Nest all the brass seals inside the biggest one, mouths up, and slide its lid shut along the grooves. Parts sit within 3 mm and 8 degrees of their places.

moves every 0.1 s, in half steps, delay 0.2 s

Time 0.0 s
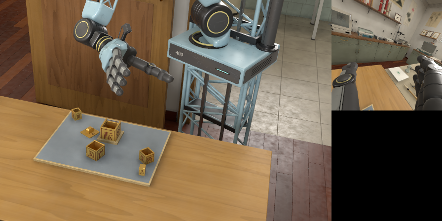C534 R494664528566512426431473433152t500408676i530590678m500590678r470590678e486567644

hold
Ri500503499r500503499
Ri500513494r500513494
Ri500520490r500520490
Ri500528482r500528482
Ri500522485r500522485
Ri500515489r500515489
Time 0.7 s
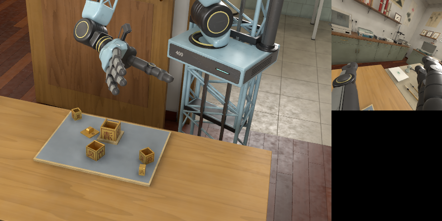C534 R494664528566512426431473433152t500408676i530609669m500590678r470609669e486567644

Ri500508494r500508494
hold
hold
R500498500t500504500m500497500
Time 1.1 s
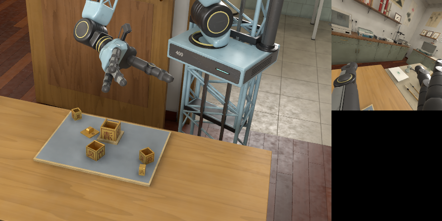C534 R494664528566512426431473433152t500407676i530624658m500590678r470624658e486567644

R500494500t500507500m500493500
R500492500t500510500m500490500
Rt500511500m500489500
Rt500510499m500490499
Rt500508499m500489499
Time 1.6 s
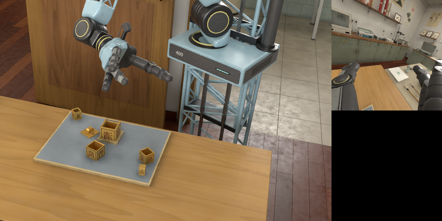C534 R494663528566513426431473433142t500416676i530624658m500581679r470624658e487566644

Rt500507499m500489499
Rt500506500m500489500
R500498500t500507500m500489500
R500490500t500507500m500489500e500490500
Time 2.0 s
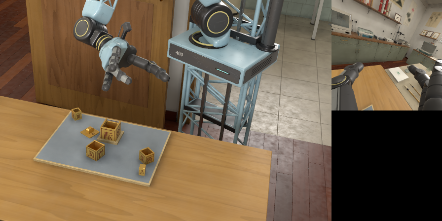C534 R494663528566512426431473433119t500425676i530624658m500568678r470624658e487566644

R500474500t500508500m500489500e500474500
R500460500t500509500m500488500e500460500
R500450500t500509500m500488500e503454502
R500448500t500509500m500488500e506452502
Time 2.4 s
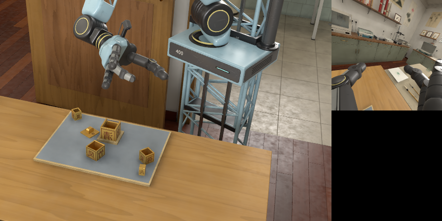C534 R494659528566512426431473433099t500433676i530624658m500555678r470624658e487561644

R502452501t500509500m500488500e504454501
R502458501t500509500m500488500e500458500
R500460500t500509500m500488500e497460500
R500460500t500509500m500488500e498460499
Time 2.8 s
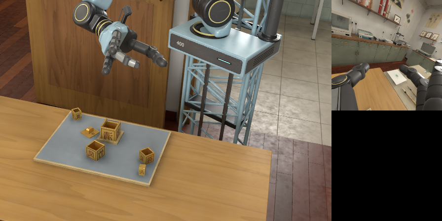C534 R494648528566513426431473433075t500442676i530624658m500541678r470624658e488551645

R500458500t500510500m500490500e500460500
R500460500t500512500m500496500e498460499
R500460500t500512500m500496500e498460499
R500466500t500512500e494462498
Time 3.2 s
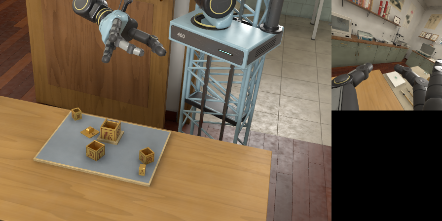C534 R494638528566513426431473433050t500454676i530624658m500527678r470624658e488542645

R500476500t500512500e491470496
Rt500508500m500500501
Rt500507498i500499500m500488497r500499500
Rt500501500i500501499m500499500r500501499
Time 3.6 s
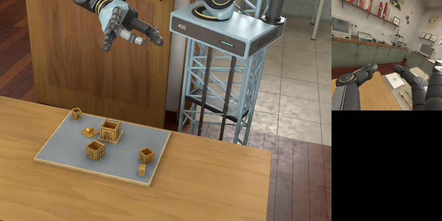C534 R494633528566512426431473433036t500466676i530624658m500525678r470624658e487536644

Rt500504500m500501500
Ri500505496r500505496
R500500500
R500508500503504500500i500502498r500502498
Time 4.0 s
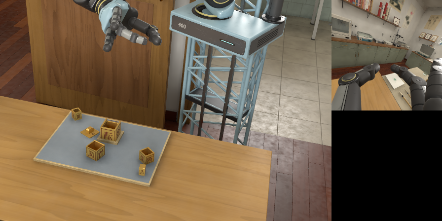C534 R494633528566512426431473433030t500470676i530622660m500523678r470622660e487536644

R502522501507508500500
R500540503513512502500
R500558503519518502500
R500572503522524501500
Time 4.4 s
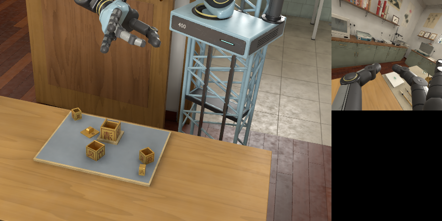C534 R494636528563515424428475435029t500472676i530624657m500525678r470624657e488536644

R502580504526528502500
R503582502528530503500
R503582502528528503500
R502584501528528503500
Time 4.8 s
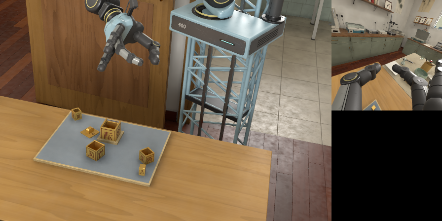C534 R493652528549529417417485446029t500472676i530624657m500525678r470624657e489536642

R500584503529528505500
R503584502529528505500
R504582501528528503500
R502584501528530503500
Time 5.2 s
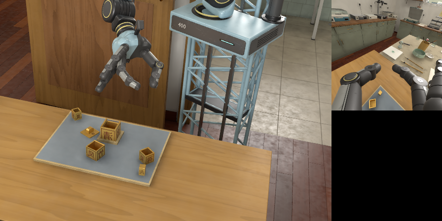C534 R493671529531546417408492462029t500472676i530624657m500525678r470624657e490537636

R502584501529530505500
R503580500528528506500
R502578497526526505500
R501574498525526504500
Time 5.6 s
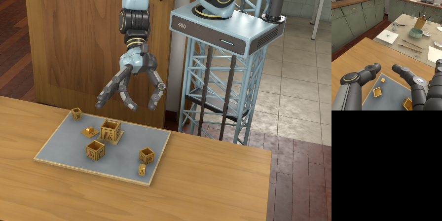C534 R493692529510565424401496483029t500472676i530624657m500525678r470624657e493540624

R501570498523526503500
R500564497522524504500e544520425
R500562497522522504500
R498558496519520504500
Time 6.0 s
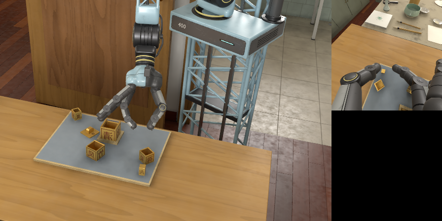C534 R493706529498575434400497499029t500472676i530624657m500525678r470624657e500545608

R501558496515516504500e553530427
R501560496510510503500e544538428
R500550497e535536441
R498532499e523526460
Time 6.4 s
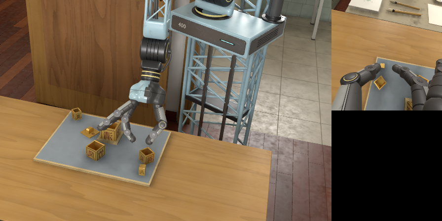C534 R493720529490583445401495511029t500472676i530624657m500525678r470624657e509552593

R500514500
R500504500
hold
R500500500500502500500
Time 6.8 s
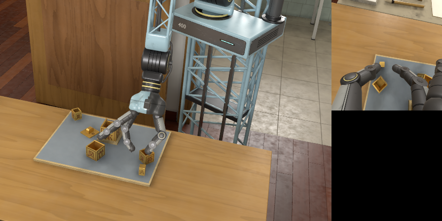C534 R493726529489584446401494512029t500472676i530624657m500525678r470624657e511555587

hold
hold
R502502494
R507508488e520508483
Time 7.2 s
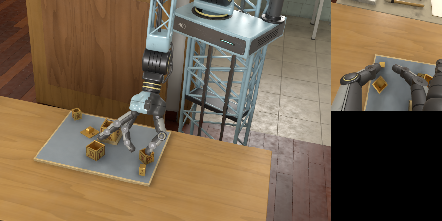C534 R493726529488584446401494513029t500472676i530624657m500525678r470624657e512555587

R512526484e532524461
R515544484e538540446
R508554489e542552439
R503554492499498502500e545554441
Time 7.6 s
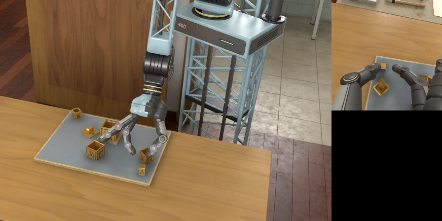C534 R495730526489584446401494513029t500472676i530624657m500525678r470624657e517560580

R502540497e537542455
R502524501e526526472
R499510502e515512486
Re505504496
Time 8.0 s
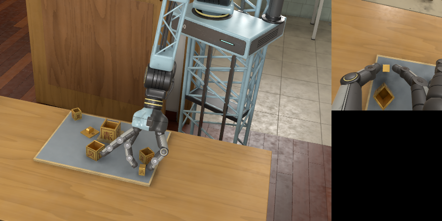C534 R496740525489583446401494512029t500472676i530624657m500525678r470624657e524569571

hold
hold
hold
hold
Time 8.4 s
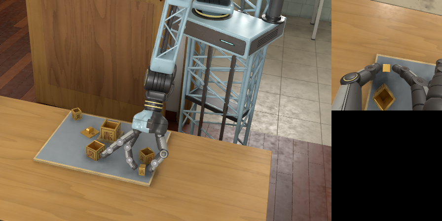C534 R496741525489583446401494512029t500472676i530624657m500525678r470624657e524570570

Rt500503500m500497500
Rt500505500m500495500
Rt500505500
Rt500505500m500495500
Rt500505500m500495500
Rt500505500m500495500
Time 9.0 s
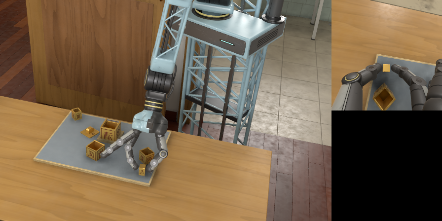C534 R496741525488583446401494512021t500476676i530624657m500521678r470624657e525570570

Rt500501500m500499500
Rt500505498i500498502m500493497r500498502
Rt500509496i500493506m500485494r500493506
Rt500513494m500479491
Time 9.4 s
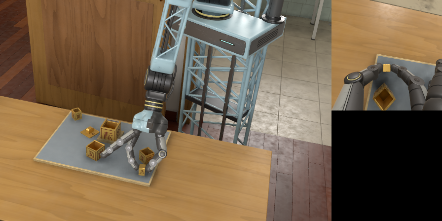C534 R496741525488583446401494512017t500479676i530624657m500519679r470624657e525570570

R500494500i500493506m500480492r500493506
R499486502t500513495i500492506r500492506e512488504
R493474510i500492506r500492506e522480507
R486464519i500492506r500492506e530474510
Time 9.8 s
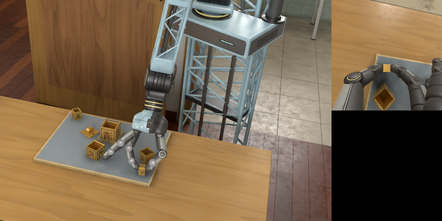C534 R496740525488583446401494512014t500480675i530618663m500517678r470618663e525569571

R475458533i500492505r500492505e518468519
R465460546e490466530
R456466555i500498501m500480492r500498501e468468536
R454472558i500496502r500496502e459472534
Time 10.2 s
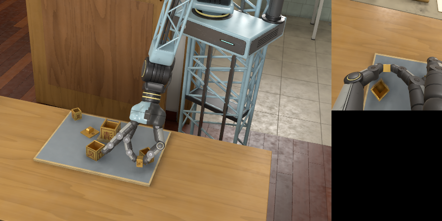C534 R492733530489583446401494512014t500480675i530607671m500517678r470607671e528563575

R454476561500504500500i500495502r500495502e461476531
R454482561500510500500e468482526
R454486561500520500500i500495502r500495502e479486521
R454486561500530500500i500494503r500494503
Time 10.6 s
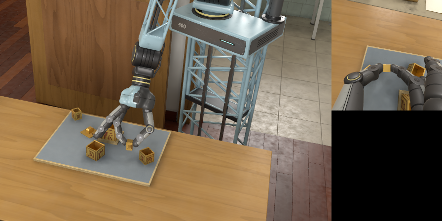C534 R482727543487583446401494514014t500480675i530602673m500517678r470602673e520558581

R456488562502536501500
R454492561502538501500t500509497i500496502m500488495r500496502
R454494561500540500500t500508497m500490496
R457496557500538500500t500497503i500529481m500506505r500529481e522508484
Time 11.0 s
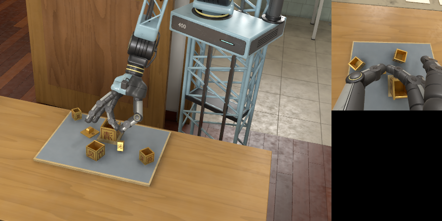C534 R472724556476583450407494535000t500487673i530596676m500506673r470596676e519556584

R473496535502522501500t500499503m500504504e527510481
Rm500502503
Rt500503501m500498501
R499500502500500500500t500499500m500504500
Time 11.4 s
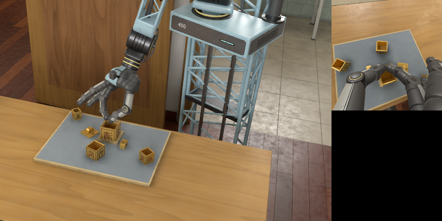C534 R464724566466583456416494554001t500486675i530620661m500510677r470620661e522556582

R503498500500504497500t500495500m500508500
R505498496501510496500t500491500m500511500e518498496
R510500493502518494500t500489500m500512500e538498489
R516500489503526490500t500488500m500512500e546496489
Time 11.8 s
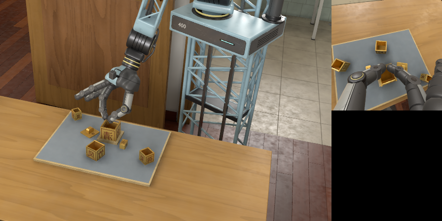C534 R465723566466584458418495557009t500483676i530624657m500515678r470624657e523556582

R517498488502532487500t500487500m500512500e550494493
R517498490502534487500t500489500m500510500e549494495
R518500489505536486500e544494498
R517498488505536486500e534490501
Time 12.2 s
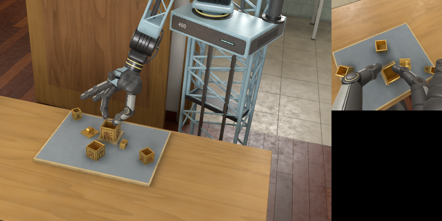C534 R468723564465587466430500572033t500471676i530624657m500527678r470624657e533555580

R517498488504534485500e521488506
R518500489504534485500e504488511
R517500488505536486500e490484517
R516500489505536486500e473482522
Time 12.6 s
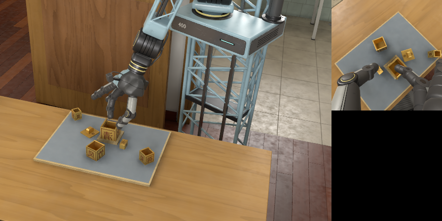C534 R472723562467592477452504587043t500466676i530624657m500532678r470624657e538553581

R516502489502534487500
R517506490502534487500
R517512490502534484500
R516518489502534484500e413500529
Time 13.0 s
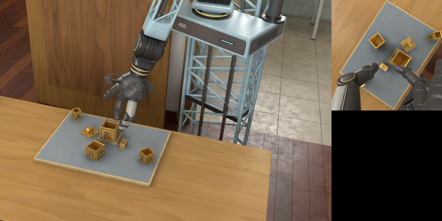C534 R475724560472595488477505597043t500466676i530624657m500532678r470624657e531550585

R510522493504534485500
R506524492504536485500
R504526495502536484500e401520528
R500526500502532484500e403522529
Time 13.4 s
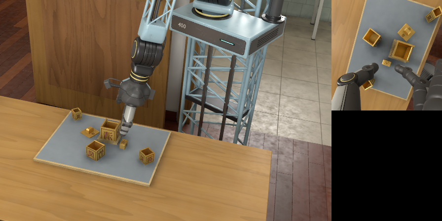C534 R478728558480598497504504600043t500466676i530624657m500532678r470624657e515552590

R497522500502524487500e427522520
R500522500502516491500e451522508
R502518501501508496500e472516501
R499512502e488510499
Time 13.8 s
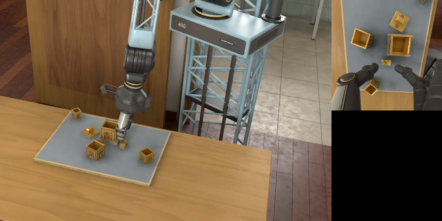C534 R478733557489599503526500597043t500466676i530624657m500532678r470624657e500556593

R500506500e496506499
hold
hold
hold
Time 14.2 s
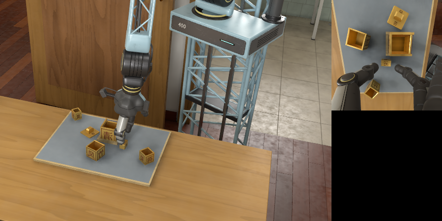C534 R479735558490599503528500596043t500466676i530624657m500532678r470624657e498558593

hold
R498516499
R496532499
R496540499499500502500
R497538500
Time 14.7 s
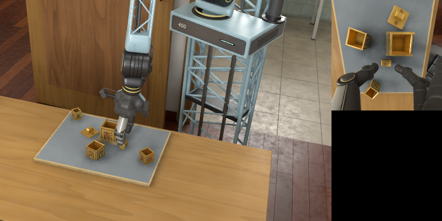C534 R478737558490599503528500596043t500466676i530624657m500532678r470624657e497560591

R500522500
hold
hold
hold
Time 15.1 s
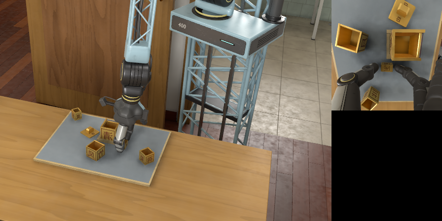C534 R478744557490599503528500596043t500466676i530624657m500532678r470624657e498564587

hold
Rt500502500m500499500
Rt500505500m500496500
Rt500509500m500492500
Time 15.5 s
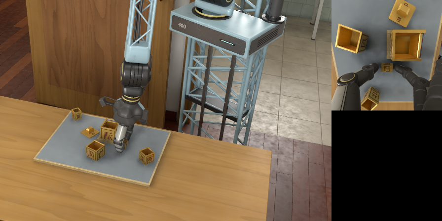C534 R478744557490599503528500596043t500466676i530624657m500532678r470624657e498564587

Rt500511500m500489500
Rt500512500m500489500
Rt500500499m500499500
Rt500504498i500496503m500492497r500496503
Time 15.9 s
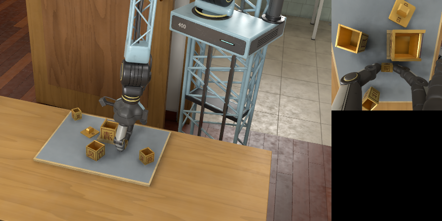C534 R478744557490599503528500596028t500474676i530624657m500525679r470624657e498564587

Rt500509496i500493506m500484493r500493506
Rt500512495i500493506m500481492r500493506
R500500500t500514495i500492506m500480493r500492506
Ri500492506r500492506
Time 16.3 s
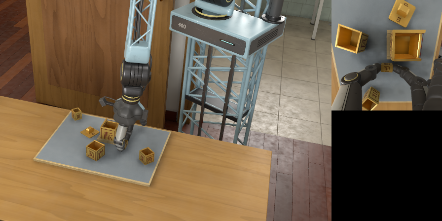C534 R478744557490599503528500596027t500474676i530619662m500524677r470619662e498564586

Ri500492506r500492506
Ri500492505r500492505
R500498500i500492505r500492505
R500492500i500493504r500493504
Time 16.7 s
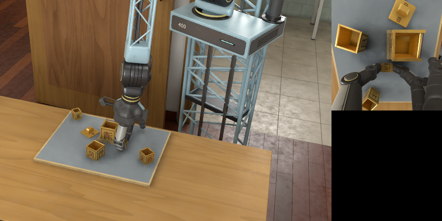C534 R478744557490599503528500596026t500474675i530608670m500524677r470608670e498564586

R500480500500498500500i500492504r500492504
R502464501500494500500
R500450503500488500500i500494503r500494503
R500442500500478500500i500494503r500494503
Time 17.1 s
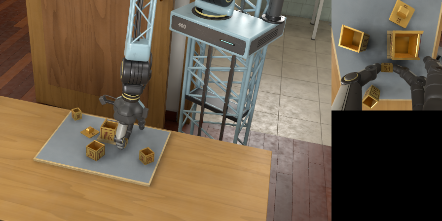C534 R478740557489599502526500597026t500474675i530600674m500524677r470600674e498561590

R496442499500470500500
R488450499501464498500
R478460499500462497500e470478553
R470476497498462499500e466490542
